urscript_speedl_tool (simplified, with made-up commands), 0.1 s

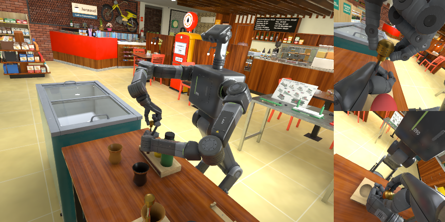R -38 469 942, -5 100 0, 88 4 46, 20, tips 14 29 124, 25 64 125, 6 64 126, -10 41 61, -21 40 56. L 3 584 987, 58 51 64, 72 3 -69, 0, tips 35 -65 102, 21 -42 63, 5 -40 64, -10 -38 59, -23 -38 56. Base. Camera 703, 4 38 92, 100 -10 0

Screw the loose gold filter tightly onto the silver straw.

right: speedl(in_tool([0.008, -0.009, 0.000, -0.06, 0.08, 1.99]), a=5)
right: rq_move(241)
right: set_thumb([0.000, 0.000, 0.000])
right: set_index([0.000, 0.000, 0.000])
right: set_middle([0.000, 0.000, 0.000])
right: set_ring([0.001, 0.000, -0.025])
right: set_little([0.000, 0.000, 0.000])
left: speedl(in_tool([0.000, 0.000, 0.000, 0.00, 0.00, 0.00]), a=5)
left: rq_move(255)
left: set_thumb([0.000, 0.000, 0.000])
left: set_index([0.000, 0.000, 0.000])
left: set_middle([0.000, 0.000, 0.000])
left: set_ring([0.000, 0.000, 0.000])
left: set_little([0.000, 0.000, 0.000])
set_base([0.000, 0.000, 0.00])
